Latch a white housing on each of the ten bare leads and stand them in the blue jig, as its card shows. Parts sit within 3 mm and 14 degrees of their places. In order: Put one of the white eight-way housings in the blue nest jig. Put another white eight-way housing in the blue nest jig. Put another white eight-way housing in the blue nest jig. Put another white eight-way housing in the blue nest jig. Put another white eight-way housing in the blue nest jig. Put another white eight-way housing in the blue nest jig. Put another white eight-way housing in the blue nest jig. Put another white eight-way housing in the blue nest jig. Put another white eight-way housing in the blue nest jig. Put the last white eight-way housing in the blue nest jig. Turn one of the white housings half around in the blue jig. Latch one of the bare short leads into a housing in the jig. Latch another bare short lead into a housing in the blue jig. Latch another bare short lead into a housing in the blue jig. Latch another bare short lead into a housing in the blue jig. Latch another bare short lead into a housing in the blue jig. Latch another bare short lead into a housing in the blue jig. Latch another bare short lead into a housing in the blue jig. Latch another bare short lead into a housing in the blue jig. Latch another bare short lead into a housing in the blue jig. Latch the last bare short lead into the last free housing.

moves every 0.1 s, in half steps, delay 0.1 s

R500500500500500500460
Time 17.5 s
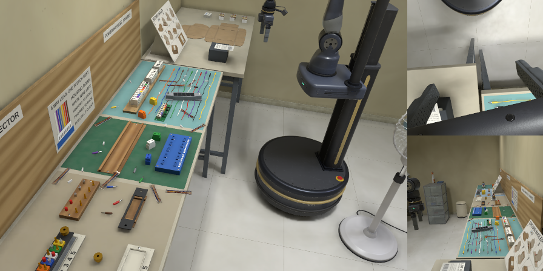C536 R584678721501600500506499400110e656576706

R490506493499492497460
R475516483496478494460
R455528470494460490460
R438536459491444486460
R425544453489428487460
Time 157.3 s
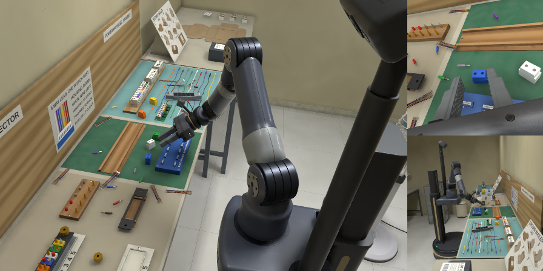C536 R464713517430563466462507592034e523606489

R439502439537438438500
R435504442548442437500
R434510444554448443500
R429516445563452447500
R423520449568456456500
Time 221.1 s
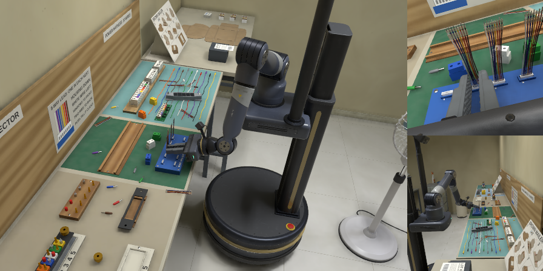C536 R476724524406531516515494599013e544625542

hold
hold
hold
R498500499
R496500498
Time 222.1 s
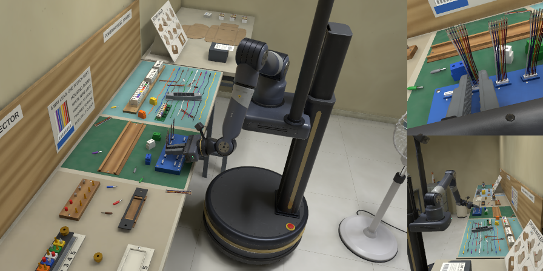C536 R475724523406531516515494599013e544626542

R498500499
hold
hold
R499500497
hold
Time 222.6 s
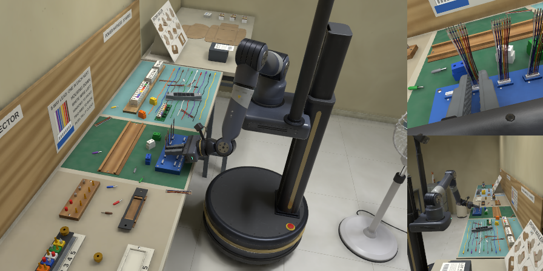C536 R475724523406531516515494599013e544627541

R501500498
R501500498
R501502498496500500500
R501500503491500500500
R501502503488498501500
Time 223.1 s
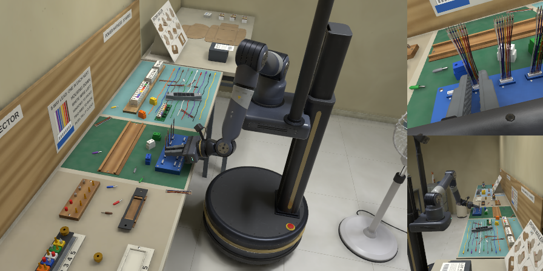C536 R475724522406531516516496599013e544627541

R501502503487498503500
R501502503490500502500
hold
R502500501497500501500
hold
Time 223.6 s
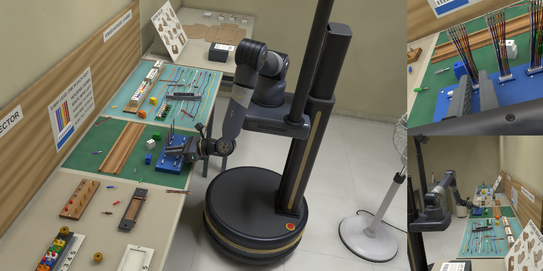C536 R475725522406531513515504599013e544627542

hold
hold
R502504501
R502508501
R500508500
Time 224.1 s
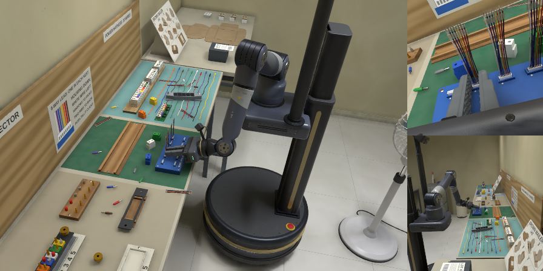C536 R475725522406530513515505599013e544627541

R500510500
R500508500
hold
hold
R499500502500500500500
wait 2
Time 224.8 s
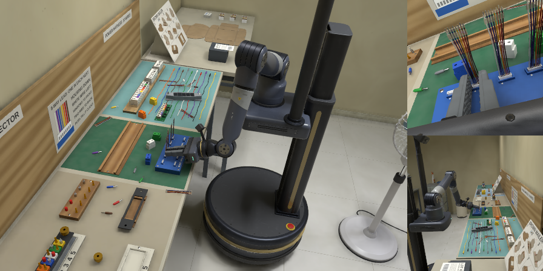C536 R475725522405529514516504599013e544628541

hold
R501498503500500500500
hold
hold
hold
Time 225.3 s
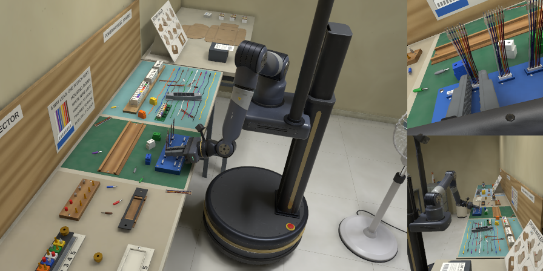C536 R475725522405529514516504599013e544628541

R501500503500500500510
R499500502500500500509
hold
R502498501
R506496501498500499500
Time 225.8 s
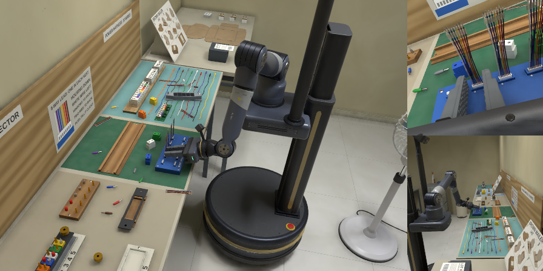C536 R475725522405529514516504599022e544628541

R525490499496498495500
R542476501491500495500
R546442506479506496500
R543412513466512496500
R539394520452520498500
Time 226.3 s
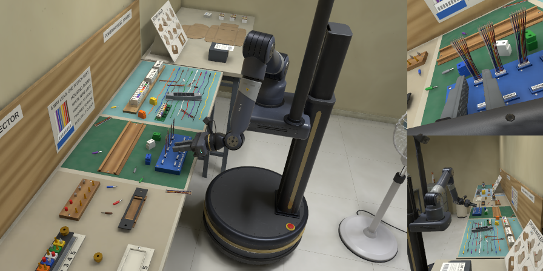C536 R485714523407535512520519596022e552614546

R528388528443530498503
R504396545434542497500
R477412562427554498506
R448446575428564499500
R428474578432570501504
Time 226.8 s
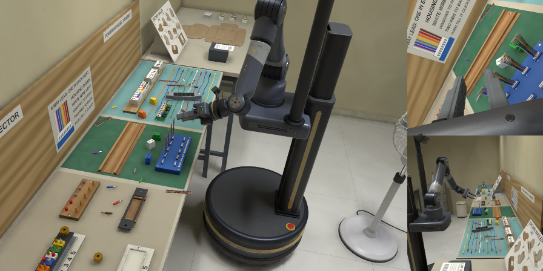C536 R483689536416548525553567552028e556593567

R420492576436574503500
R421500574436574505503
R425502572437574508500
R424502573437576513500
R423502571439574514500
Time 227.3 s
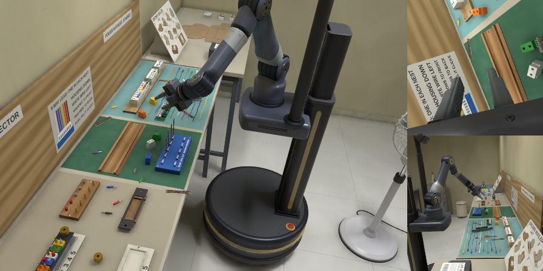C536 R461689556438566543554575463035e542594576

R422508568441574514500
R419520566443576515500
R414536562444578516500
R413552554447576515500
R415566546450570515500
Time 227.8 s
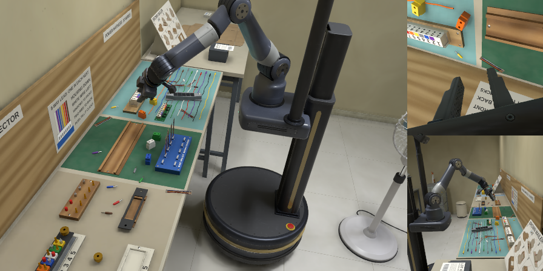C536 R437697572460582540494542409035e524603583

R419576539455564513500
R422580534460558513500
R426576530467550512500
R437564526474538511500
R454548519482526509500
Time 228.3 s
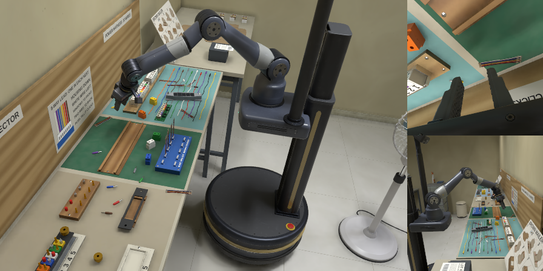C536 R416718581469591528444507417035e505623589

R470534514488516505500
R486516506494508504500
hold
hold
hold
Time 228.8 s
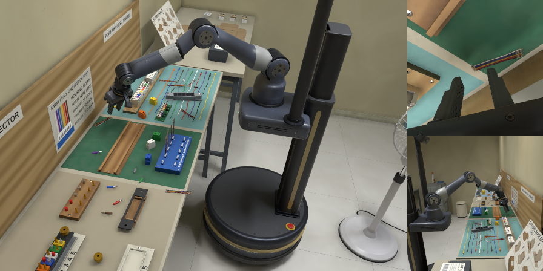C536 R412723583469592525438501422035e502629590

hold
hold
R504496500
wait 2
R502498501
hold
R502498501500500500465
R491498504502492501500
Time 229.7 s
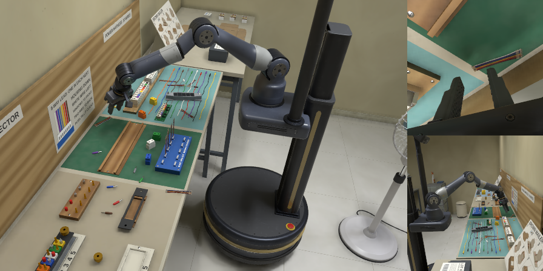C536 R412723582469592526438501422035e502628590

R475500510501480503500
R462512512501470503500
R455528513501464503500
R464540509501472503500
R484542505499486502500
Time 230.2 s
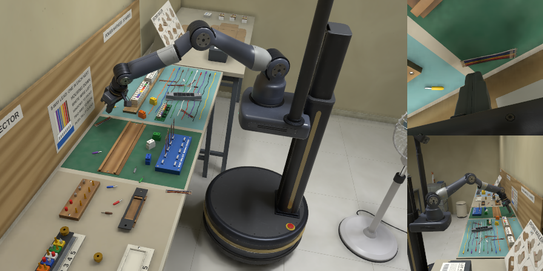C536 R403727585462591519457501410000e498636593

R497536501499496502500
R501524503
R502512501
R502502501
hold
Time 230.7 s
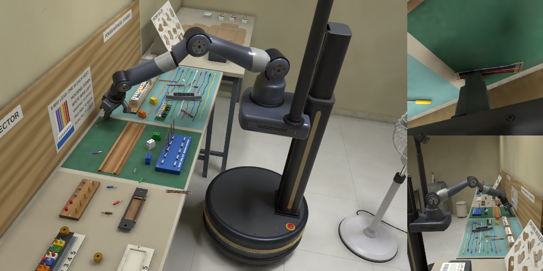C536 R402734585461591517460500408000e497640593

hold
hold
R502502501
R502504501
R502498501
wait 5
R504498502
R514500507
R526504511
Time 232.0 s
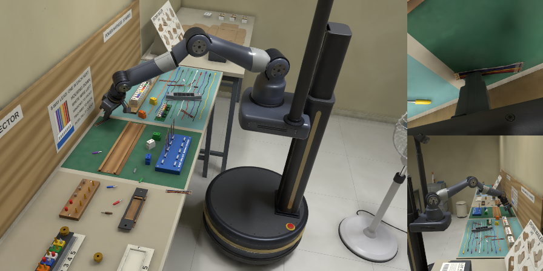C536 R402734585461591517460500408000e497638594

R529504513
R529504513498498499500
R529504513498492499500
R531504514501488498500
R532504512501488498500
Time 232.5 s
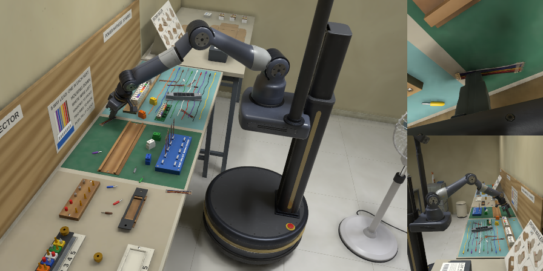C536 R409734587460590515464499407000e500630596

R532504512501486498500
R532504512501486498500
R530504511500486500500
R529504510498488499500
R528504512499492497500
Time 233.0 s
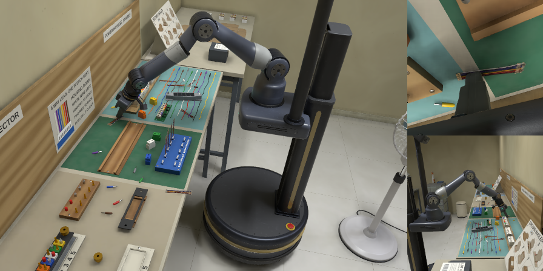C536 R416734590458590510477500403000e503623598

R524506510501496498500
R519506507501498498500
R514504507
R508502506
R504486505499504497500
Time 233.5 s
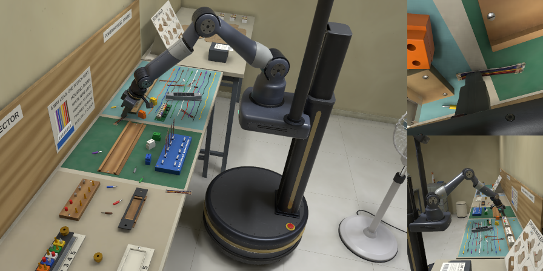C536 R420734592458590508480500402000e504621599

R503468504497514496510
R500462500490540493507
R502470501484566487519
R502478501481582488500
R502480501480590492528
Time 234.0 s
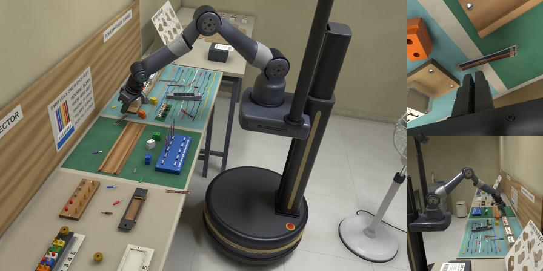C536 R420728592469594514446495416012e504621598

R502480501480592494500
R504480502480594494500
R504482502485594494500
R504480502488592494500
R505482498493584492500
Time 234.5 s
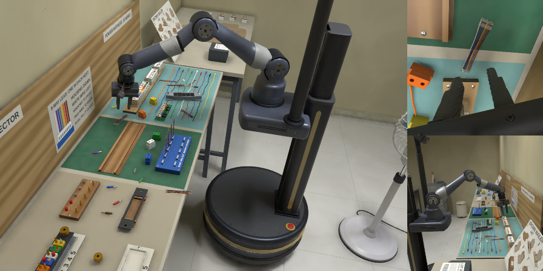C536 R421723592490598517401492490035e500628598

R505484498496572491500
R509490496497556492500
R509494496500538491500
R506498496501518494500
hold
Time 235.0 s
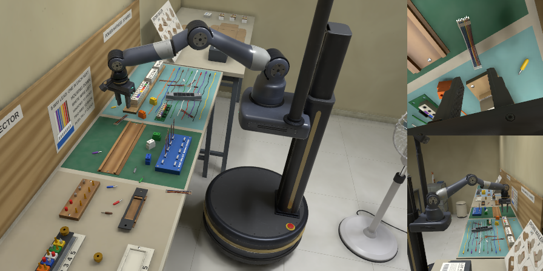C536 R422720590507599515409500542035e497636598

hold
hold
hold
R503512508508496497492
R503526515516494495500
R503542513520492492500
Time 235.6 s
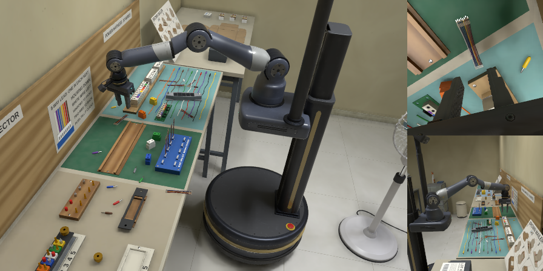C536 R422722591509598520409500541028e496640596

R502548510521492490500
R502548505514494494500
R501540503
R501526503
R502518501
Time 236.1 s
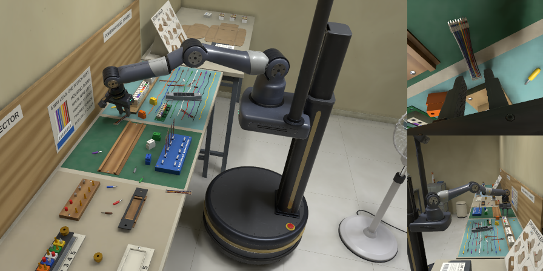C536 R422734593512594532407500536027e493653594

hold
R502506501
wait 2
R502504501
R503504504500500500473
R503502504
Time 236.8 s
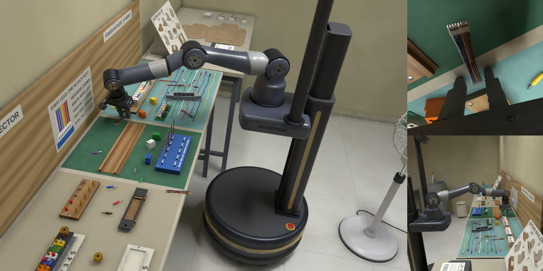C536 R422735593512594532407500536027e493654594

hold
hold
hold
R501502503
R501498503
R502478501
